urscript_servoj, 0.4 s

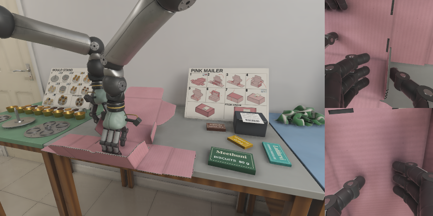R joints 87 11 -120 86 -56 1 -17, 498 -30 802, -2 5 -100, -100 -5 2, 45, tips 0 -32 145, 23 30 147, 0 31 147, -23 31 147. L joints 82 15 -101 64 -76 8 53, 574 85 851, -14 -10 -99, -7 99 -9, 29, tips 0 24 145, 23 -23 147, 0 -23 146, -23 -23 147. Torso joints 774. Base. Camera 55 -365 1121, 90 32 -31, 33 -94 -2
servoj([1.5235, 0.1870, -2.0977, 1.5081, -0.9853, 0.0155, -0.2915]) # right
rq_move(164) # right
set_thumb([0.000, -0.032, 0.145]) # right
set_index([0.023, 0.030, 0.147]) # right
set_middle([0.000, 0.031, 0.147]) # right
set_ring([-0.023, 0.031, 0.147]) # right
servoj([1.4232, 0.2590, -1.7544, 1.1117, -1.3252, 0.1383, 0.9258]) # left
rq_move(196) # left
set_thumb([0.000, 0.024, 0.145]) # left
set_index([0.023, -0.023, 0.147]) # left
set_middle([0.000, -0.023, 0.146]) # left
set_ring([-0.023, -0.023, 0.147]) # left
set_torso([0.774])
set_base([0.000, 0.000, 0.0000])

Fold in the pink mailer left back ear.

servoj([1.5020, 0.2030, -2.1083, 1.5115, -0.9451, -0.0157, -0.3074]) # right
rq_move(162) # right
set_thumb([0.000, -0.033, 0.146]) # right
set_index([0.023, 0.031, 0.149]) # right
set_ring([-0.023, 0.030, 0.147]) # right
servoj([1.4230, 0.2491, -1.7573, 1.0942, -1.3252, 0.1441, 0.9185]) # left
rq_move(199) # left
set_thumb([0.000, 0.023, 0.144]) # left
set_ring([-0.023, -0.023, 0.146]) # left
set_torso([0.773])
set_base([0.000, 0.000, 0.0006])
